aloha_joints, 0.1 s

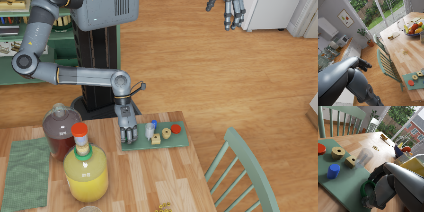R joints 38 46 -61 110 18 -81 84, 573 -121 30, -1 0 -100, 97 -25 -1, 46, tips 17 13 124, 26 74 125, 6 76 124, -15 70 121. L joints 93 76 -51 89 -95 92 -146, 565 198 473, 0 0 -100, -100 0 0, 96, tips 17 13 122, 29 -106 123, 6 -107 125, -18 -107 121. Torso joints 589. Camera 1181 -431 939, -55 39 -73, 49 87 9
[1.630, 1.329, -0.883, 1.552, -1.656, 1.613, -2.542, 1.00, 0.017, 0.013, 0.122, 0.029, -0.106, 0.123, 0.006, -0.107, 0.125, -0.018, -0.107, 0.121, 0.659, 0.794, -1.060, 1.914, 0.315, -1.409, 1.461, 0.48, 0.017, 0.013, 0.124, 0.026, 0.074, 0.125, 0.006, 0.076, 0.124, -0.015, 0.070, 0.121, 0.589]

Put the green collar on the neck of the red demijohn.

[1.630, 1.329, -0.883, 1.552, -1.656, 1.614, -2.542, 1.00, 0.017, 0.013, 0.122, 0.029, -0.106, 0.123, 0.006, -0.107, 0.125, -0.018, -0.107, 0.121, 0.661, 0.795, -1.058, 1.917, 0.318, -1.414, 1.459, 0.31, 0.018, 0.028, 0.122, 0.026, 0.068, 0.124, 0.006, 0.072, 0.123, -0.014, 0.069, 0.121, 0.589]
